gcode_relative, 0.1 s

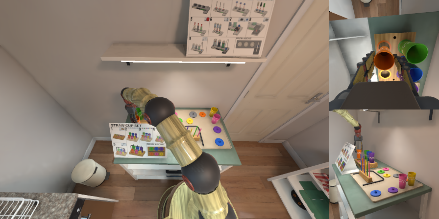R 616 442 167, 0 -1 -100, 100 -4 0, 58. Base. Camera 59 200 915, 67 0 -75, 1 -100 1

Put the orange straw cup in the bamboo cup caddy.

G91 G1 X0.0 Y0.9 Z-0.7 A0.0 B0.0 C0.0 S50.5
